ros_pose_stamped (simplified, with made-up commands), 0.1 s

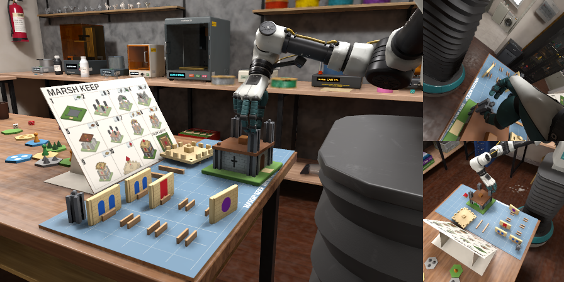R 387 -410 163, -1 2 -100, 8 100 2, 38, tips 15 20 124, 24 73 125, 6 73 125, -10 40 66, -22 39 58. Base. Camera 128 390 357, 42 -87 -27, -90 -44 0
pose: {position: {x: 0.3869, y: -0.4103, z: 0.1635}, orientation: {x: -0.039, y: -0.999, z: -0.011, w: 0.005}}
gripper: {position: 0.0380}
thumb: {thumb_x: 0.0152, thumb_y: 0.0200, thumb_z: 0.1242}
index: {index_x: 0.0240, index_y: 0.0729, index_z: 0.1253}
middle: {middle_x: 0.0062, middle_y: 0.0730, middle_z: 0.1252}
ring: {ring_x: -0.0097, ring_y: 0.0405, ring_z: 0.0657}
little: {little_x: -0.0216, little_y: 0.0392, little_z: 0.0576}
base: {forward: 0.0000, left: 0.0000, turn_left: 0.000}

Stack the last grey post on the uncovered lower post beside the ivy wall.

pose: {position: {x: 0.3931, y: -0.4117, z: 0.1808}, orientation: {x: -0.078, y: -0.997, z: -0.012, w: 0.005}}
gripper: {position: 0.0378}
thumb: {thumb_x: 0.0151, thumb_y: 0.0201, thumb_z: 0.1242}
index: {index_x: 0.0240, index_y: 0.0724, index_z: 0.1252}
middle: {middle_x: 0.0062, middle_y: 0.0728, middle_z: 0.1252}
ring: {ring_x: -0.0097, ring_y: 0.0400, ring_z: 0.0659}
little: {little_x: -0.0216, little_y: 0.0392, little_z: 0.0589}
base: {forward: 0.0001, left: -0.0001, turn_left: 0.000}
